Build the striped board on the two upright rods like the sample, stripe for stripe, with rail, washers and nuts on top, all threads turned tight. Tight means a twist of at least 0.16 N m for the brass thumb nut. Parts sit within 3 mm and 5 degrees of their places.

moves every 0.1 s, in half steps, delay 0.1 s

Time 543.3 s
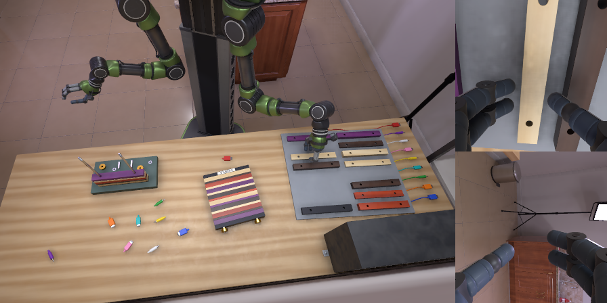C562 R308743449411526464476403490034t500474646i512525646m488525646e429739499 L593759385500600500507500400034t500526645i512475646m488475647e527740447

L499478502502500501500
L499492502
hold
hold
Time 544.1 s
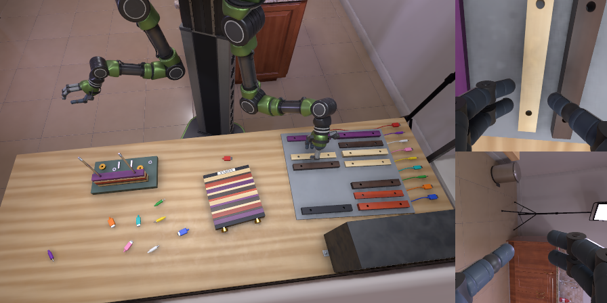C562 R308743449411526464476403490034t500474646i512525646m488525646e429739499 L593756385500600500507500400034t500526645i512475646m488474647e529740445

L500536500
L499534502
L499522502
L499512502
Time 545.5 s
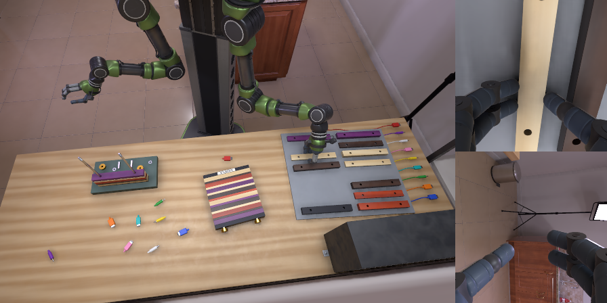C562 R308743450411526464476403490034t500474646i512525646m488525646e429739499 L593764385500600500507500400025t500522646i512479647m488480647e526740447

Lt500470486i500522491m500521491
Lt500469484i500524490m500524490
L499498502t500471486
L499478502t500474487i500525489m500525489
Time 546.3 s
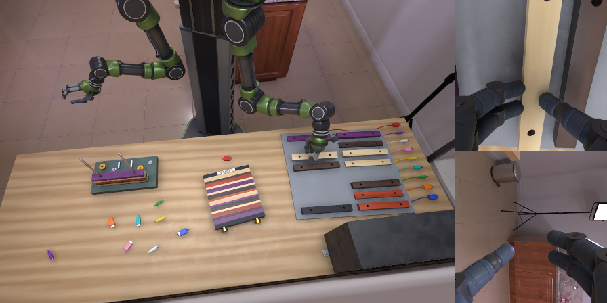C562 R308743449411526464476403490034t500474646i512525646m488525646e429739499 L593757383499600498505498400014t500516643i512485644m488485644e528740445

L450420386460536531500
L436424384458540532500
L427428385456542532500
L417428390456540530500
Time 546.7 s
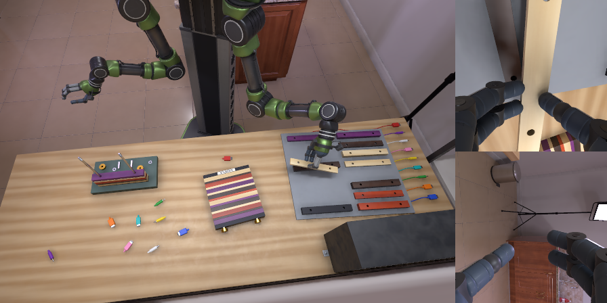C562 R308743449411526464476403490034t500474646i512525646m488525646e429739499 L585743364480596479488476404014t500516643i512485645m488485645e538736438

L410430392457540528500
L401432397458536526500
L396434402459534527500
L390436406460530525500
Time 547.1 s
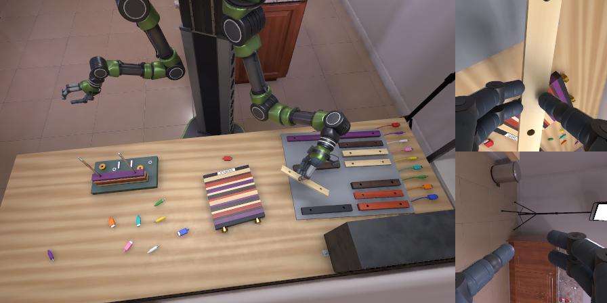C562 R308743449411526464476403490034t500474646i512525646m488525646e429739499 L569731344458583464472450418014t500516643i512485645m488485645e541733430

L387438409460528525500
L381442414463524523500t500472484m500517493
L378444417465520524500
L372448421467516523500
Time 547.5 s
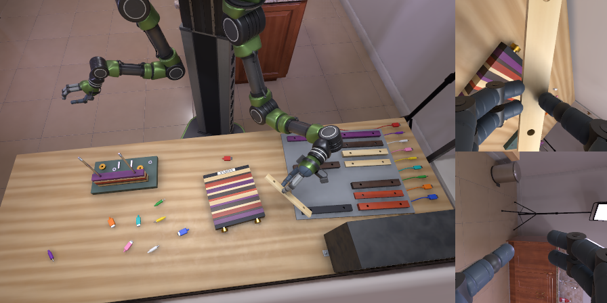C562 R308743449411526464476403490034t500474646i512525646m488525646e429739499 L550721328440567455468429437014t500516643i512485645m488485645e539732424

L371450425468512521500
L368454428470508521500
L365456430470504520500
L362460433473500518500
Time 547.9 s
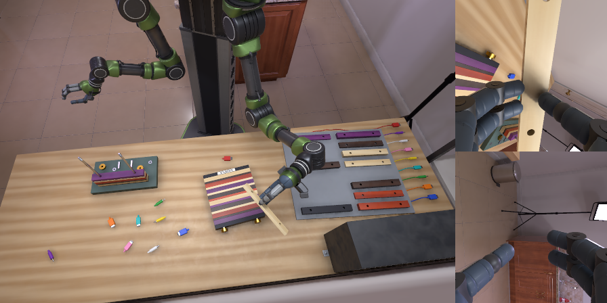C562 R308743449411526464476403490034t500474646i512525646m488525646e429739499 L528712313429550450473415454014t500516643i512485645m488485645e533732419

L359462436475496517500
L356466439478492516500
L355470443480488515500
L353472447481482513500
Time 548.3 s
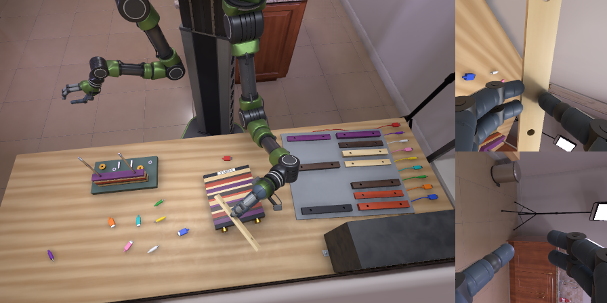C562 R308743449411526464476403490034t500474646i512525646m488525646e429739499 L503705301425534443483407467014t500516643i512485645m488485645e525732416

L350472452484478511500
L348472457484472509500
L346474463487466506500
L345474471492458504500
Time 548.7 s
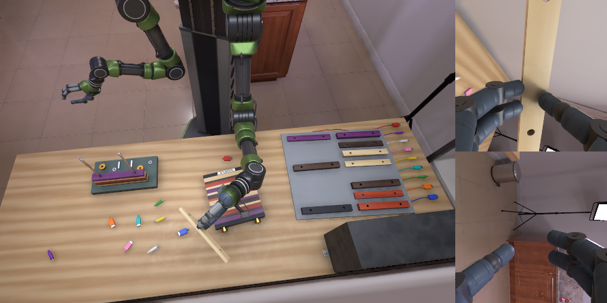C562 R308743449411526464476403490034t500474646i512525646m488525646e429739499 L478700291431523432493403476014t500516643i512485645m488485645e515732415

L344474481497452503500
L342476500506440500500t500472483i500517494m500516494
L341482521520432496500
L349488553537428491500
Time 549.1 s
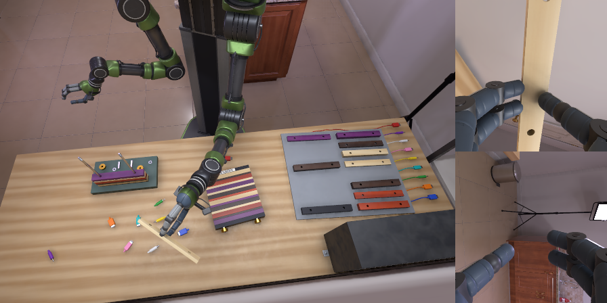C562 R308743449411526464476403490034t500474646i512525646m488525646e429739499 L451696286451520415501403477014t500516643i512485645m488485645e501731415

L362498585554430491500
L378510611567442489500
L392514626573454491500
L405510633575470491500
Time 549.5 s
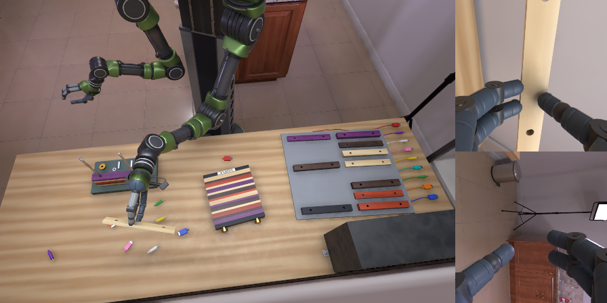C562 R307743449411526464476403490034t500474646i512525646m488525646e429739499 L427696297489545411510412454015t500515643i512484646m488484645e480725415

L411502635574480493500
L417490635571490494500
L421482634569496496500
L427472630563502496500
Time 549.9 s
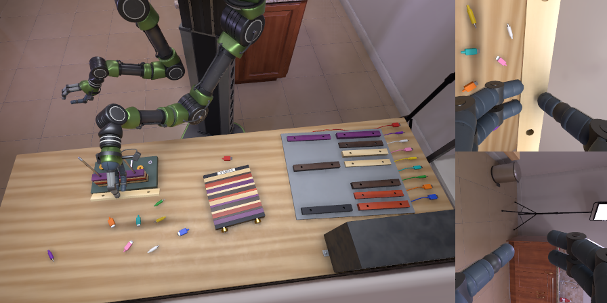C562 R307743450411526464476403490034t500474646i512525646m488525646e429739499 L411698320503578438516438423015t500515643i512484646m488484645e461714414

L432466621556506498500
L444470599543506498500
L455478571530504499500
L473488542517502499500
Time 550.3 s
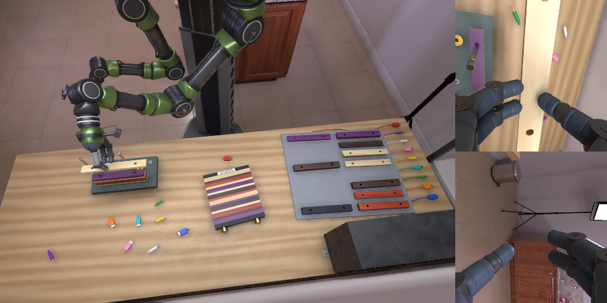C562 R307743450411526464476403490034t500474646i512525646m488525646e429739499 L398693342504594467513466407015t500515643i512484646m488484645e449702414

hold
L500498506504500501500
hold
hold
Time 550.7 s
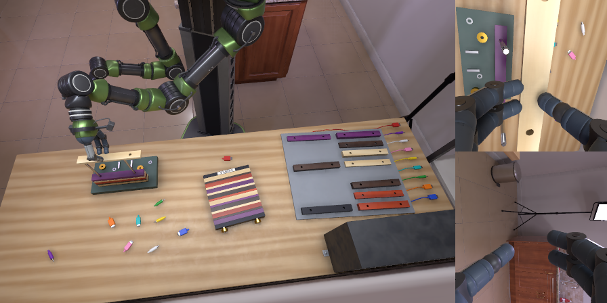C562 R307743449411526464476403490034t500474646i512525646m488525646e429739499 L394692347504596474512474404015t500515643i512484646m488484645e446698414

hold
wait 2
L506498502
hold
L506498502
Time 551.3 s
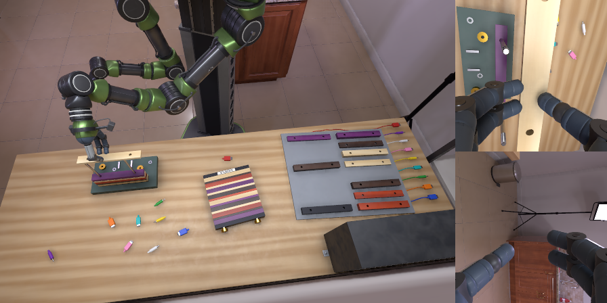C562 R307743450411526464476403490034t500474646i512525646m488525646e429739499 L394692347503597474512474404015t500515643i512484646m488484645e446698414

hold
hold
L482502511
L460508518
L438512528
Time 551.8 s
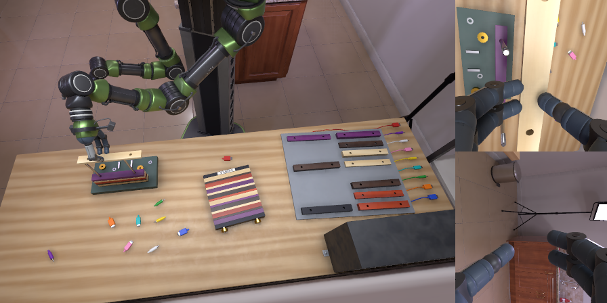C562 R307743449411526464476403490034t500474646i512525646m488525646e429739499 L394693347504597474512474404015t500515643i512484646m488484645e446698414

L434514528501502498500t500472483i500518493
L445518526
L465520518
L484526509
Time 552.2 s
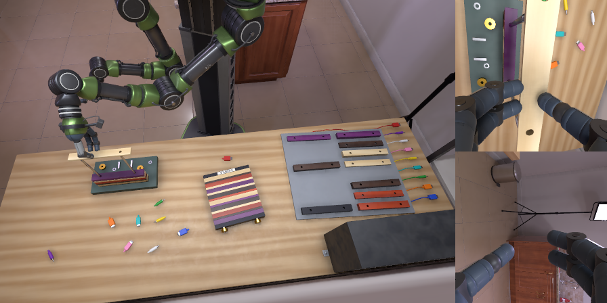C562 R307743450411526464476403490034t500474646i512525646m488525646e429739499 L383695351504597475511474404015t500515643i512484646m488484646e441694417

L497526503
L502528501
L504528501
L503526503
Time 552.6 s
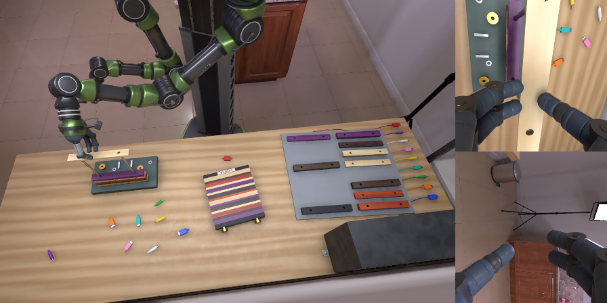C562 R307743449411526464476403490034t500474646i512525646m488525646e429739499 L380700352504597475511474404015t500515643i512484646m488484646e441695418

L503524503
L501516503
hold
hold
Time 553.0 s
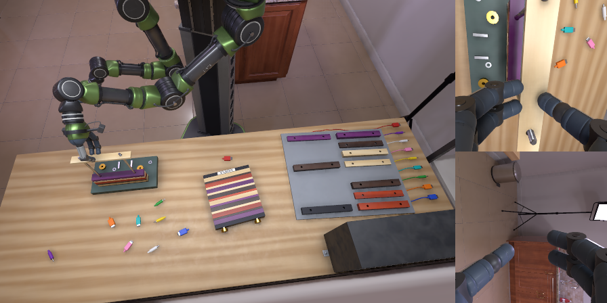C562 R307743449411526464476403490034t500474646i512525646m488525646e429739499 L380704352504597475511474404015t500515643i512484646m488484645e443698419

L504498501
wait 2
L504510499508500501500t500472482m500517494
L503526497516500503500
L503550497
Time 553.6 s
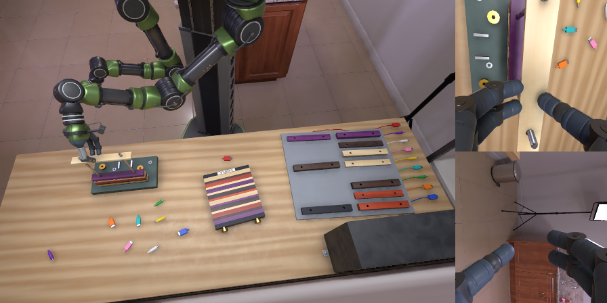C562 R307743450411526464476403490034t500474646i512525646m488525646e429739499 L380706352504597477511477403015t500515643i512483646m488483646e443698419

L503570499
L503584503
L503588503
L503592503
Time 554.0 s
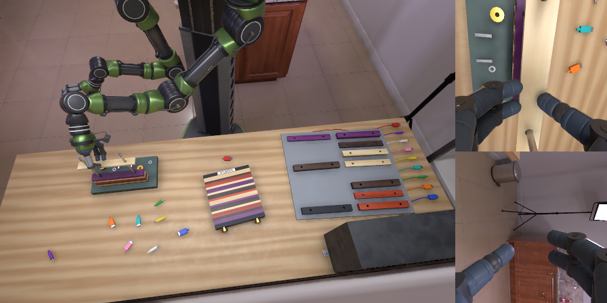C562 R307743449411526464476403490034t500474646i512525646m488525646e429739499 L380718352503598482511481402015t500515642i512483646m488483646e445701418

L503592503
L503584503
L503576503
L501558503
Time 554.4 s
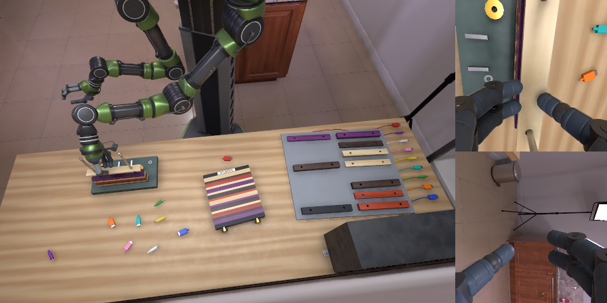C562 R307743449411526464476403490034t500474646i512525646m488525646e429739499 L380735352503598481511481402015t500515642i512483646m488483646e449707421

L503542503
L501522503t500476487i500522490m500522490
hold
hold
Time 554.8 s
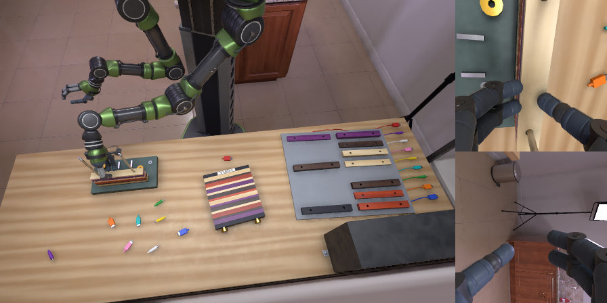C562 R307743449411526464476403490034t500474646i512525646m488525646e429739499 L380741352503598481511481402015t500515643i512484646m488484646e450709421

hold
Lt500474486i500519492m500519492
hold
Lt500486494i500510496m500510496
Lt500501500i500501500m500501500
Lt500502500i500499500m500499500
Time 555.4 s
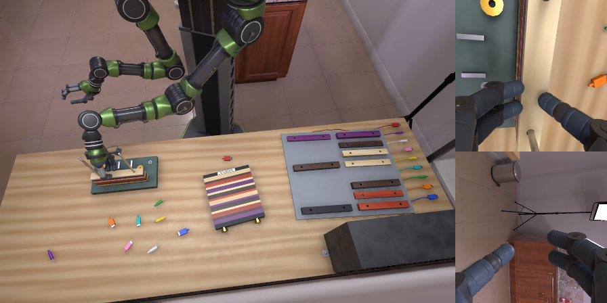C562 R307743450411526464476403490034t500474646i512525646m488525646e429739499 L380741352503598481511481402015t500516643i512484645m488484645e450709421

Lt500503500i500497500m500497500
Lt500503500i500496500m500496500
Lt500504500i500496500m500496500
hold
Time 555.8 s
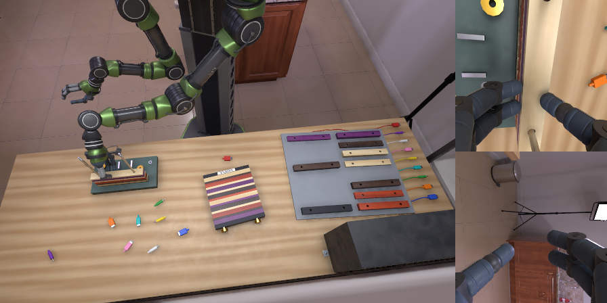C562 R307743450411526464476403490034t500474646i512525646m488525646e429739499 L380741352503598481511481402019t500518643i512482645m488482645e450709421

Lt500504501
L504482499504498501500
L504454499508498501500
L503412499512500502500i500499500m500499500
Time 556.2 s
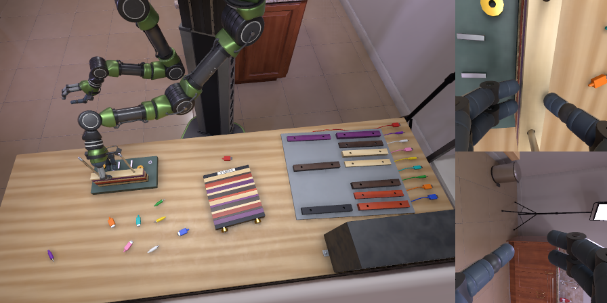C562 R307743450411526464476403490034t500474646i512525646m488525646e429739499 L380741352503598482511482402026t500522643i512479645m488479645e450708421

L503372499516500503500t500501501i500497501m500497501
L503346499520500504500t500502501
L504330499522500503500t500502501i500497501m500497501
L515350482510500501500t500502501
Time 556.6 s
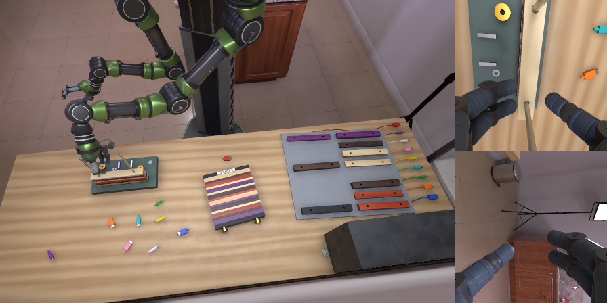C562 R307743449411526464476403490034t500474646i512525646m488525646e429739499 L380722352501600490512490401029t500524644i512477646m488477646e446701416

L538392449486500497500
L563446413460500493500m500499500
L583488391442500491500i500499500
L598508379434500490500
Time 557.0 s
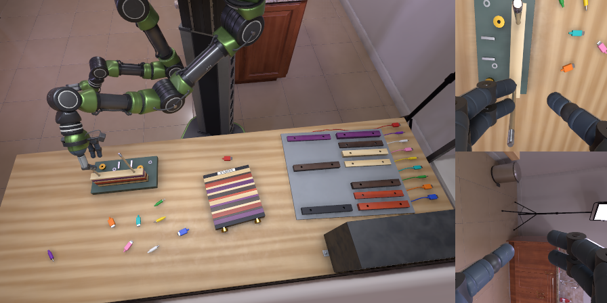C562 R307743450411526464476403490034t500474646i512525646m488525646e429739499 L387702342503598482512482402033t500526645i512476646m488476646e446696411

L608510374429500491500
L613502376429500493500
L618494379428502495500
L622486383430506495500
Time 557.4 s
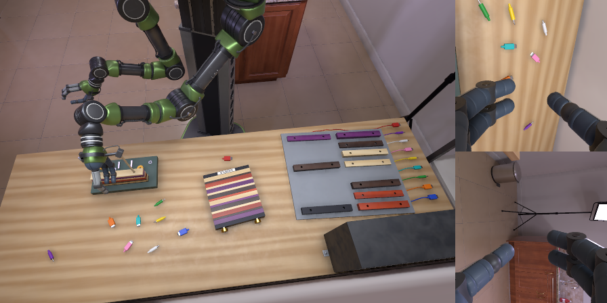C562 R307743449411526464476403490034t500474646i512525646m488525646e429739499 L402703322507586449510448415033t500526645i512475646m488475646e456707411

L626478388429512497500
L631474392430518500500
L636472396431526504500
L634476410441534508500
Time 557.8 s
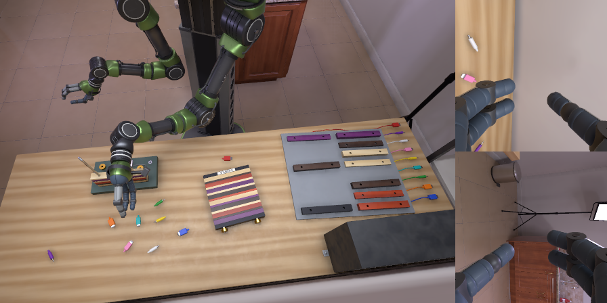C562 R307743449411526464476403490034t500474646i512525646m488525646e429739499 L424699301505558418505418443033t500526645i512475646m488475646e473721413

L625484430453538509500
L615490448463540511500
L617496459472544514500
L636510472482554517500
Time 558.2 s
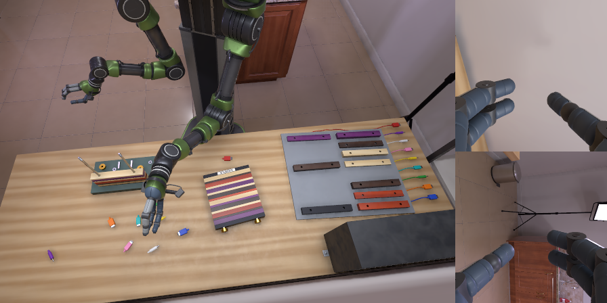C562 R308743449411526464476403490034t500474646i512525646m488525646e429739499 L445695287484530406501405470033t500526645i512475646m488475646e491729415

L658520488492560518500
L672526509503562518500
L673530531512556515500
L666538547521550511500
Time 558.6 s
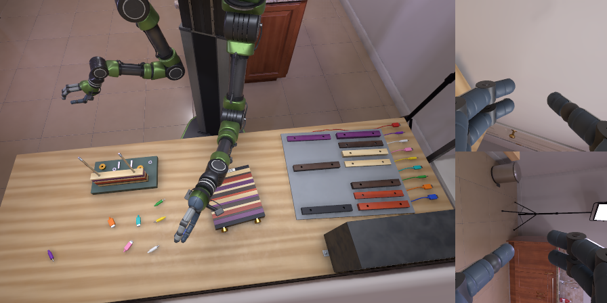C562 R308743449411526463476403490034t500474646i512525646m488525646e429739499 L469697283452520415502403476033t500526645i512475646m488475646e507732416

L660540558527542509500
L655538565530534504500
L651540572532526500500
L649544577535520495500
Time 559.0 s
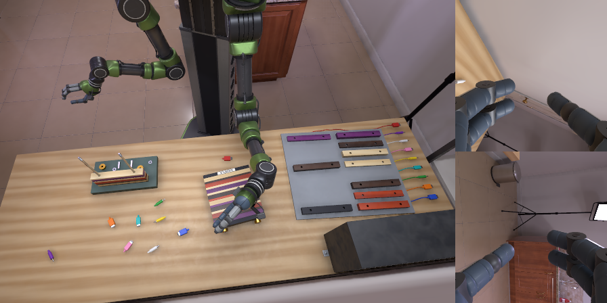C562 R308743449411526464476403490034t500474646i512525646m488525646e429739499 L497704292430527433500407463033t500526645i512475646m488475646e521732416

L646546581539514492500
L643548584539508490500
L638550586540504486500
L633554589542498482500
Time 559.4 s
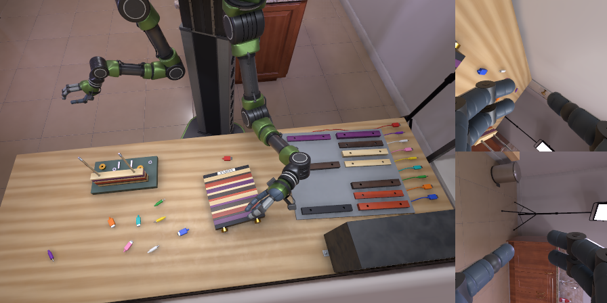C562 R308743449411526464476403490034t500474646i512525646m488525646e429739499 L523713306426542448493417444033t500526645i512475646m488475646e531732419

L630556592543492479500
L627560593544486475500
L624560596545482473500
L621562599544480468500
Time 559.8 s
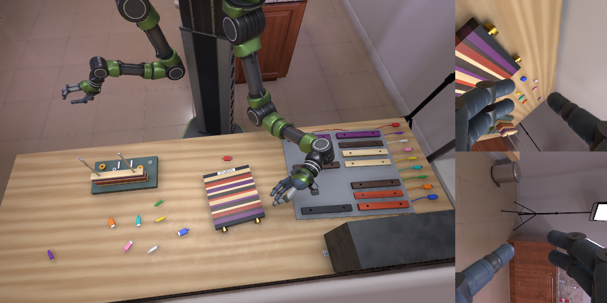C562 R308743449411526464476403490034t500474646i512525646m488525646e429739499 L546723322433562458487435425033t500526645i512475646m488475646e538732423

L618562603545476467500
L614562606544472462500
L611560609545470460500
L605556613544468456500
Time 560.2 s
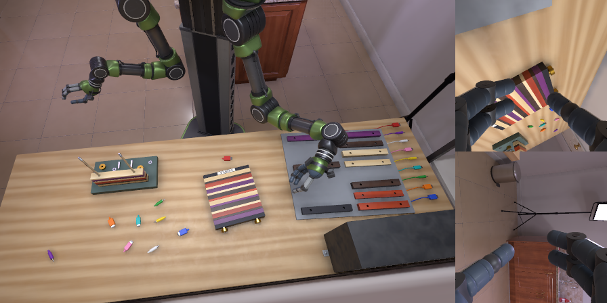C562 R308743449411526464476403490034t500474646i512525646m488525646e429739499 L567735339452582469489460409033t500526645i512475646m488475646e541733428

L600552618543468453500
L591548619542470451500
L579546611539474452500
L557544589530482461500
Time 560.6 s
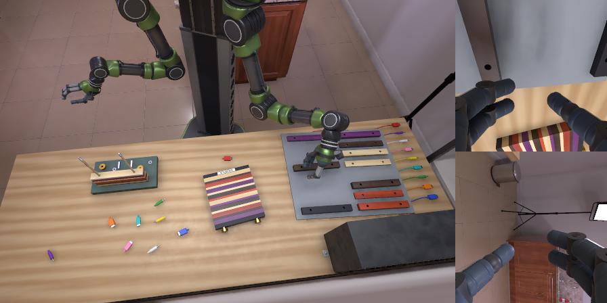C562 R308743449411526464476403490034t500474646i512525646m488525646e429739499 L586745359480597486500486401033t500526645i512475646m488475646e539735434

L537536561520490471500
L518522534512496483500
hold
hold
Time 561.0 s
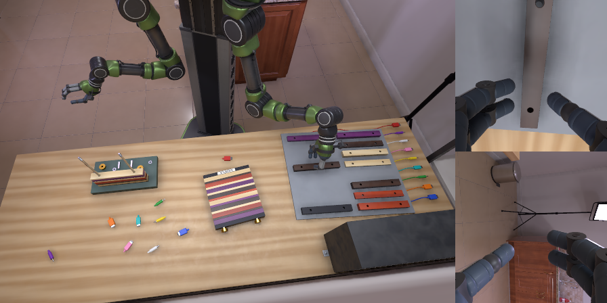C562 R308743449411526464476403490034t500474646i512525646m488525646e429739499 L594752372499600500508500400033t500526645i512475646m488475646e535737438

L498500499500500500500
hold
hold
L499508497
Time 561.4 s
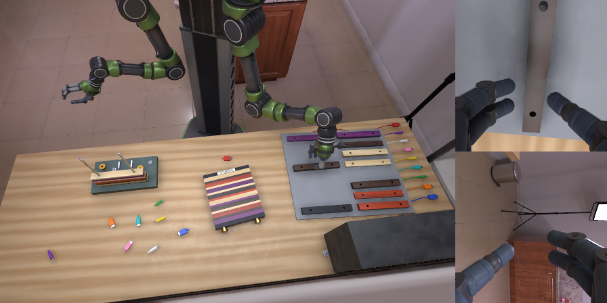C562 R308743449411526464476403490034t500474646i512525646m488525646e429739499 L594752372500600501508501400033t500526645i512475646m488475646e535737438

L497520495498498499500
L498528493
L498530493498498499500
L497528495498498499500
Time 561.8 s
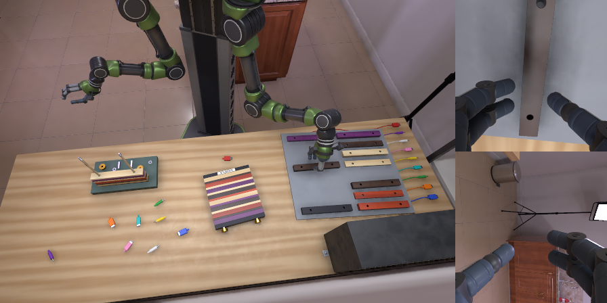C562 R308743449411526464476403490034t500474646i512525646m488525646e429739499 L594755371500600500509500400033t500526645i512475646m488475646e534738439

L499528497
L498528499
L499526502
L499520502
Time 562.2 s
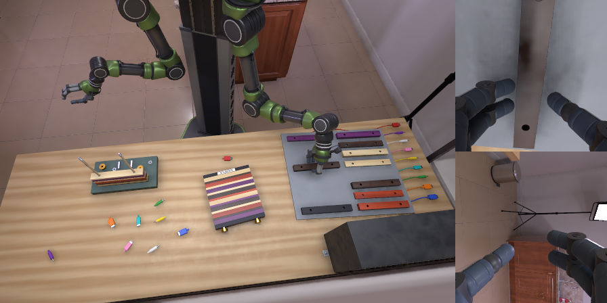C562 R308743449411526464476403490034t500474646i512525646m488525646e429739499 L594761370500600500510500400033t500526645i512475646m488475646e532738440

hold
hold
hold
hold
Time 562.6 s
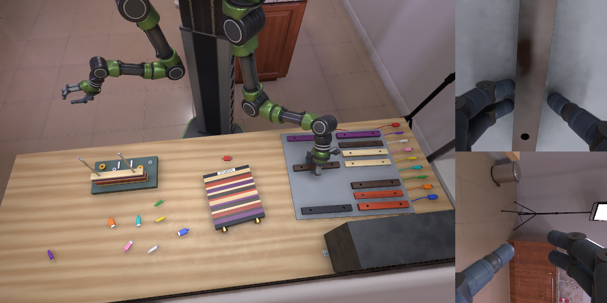C562 R308743449411526464476403490034t500474646i512525646m488525646e429739499 L594763370500600500510500400033t500526645i512475646m488475646e531738440

hold
hold
L497498503
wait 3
Lt500498500i500502500m500502500
Lt500495500i500504500m500504500
Li500504500
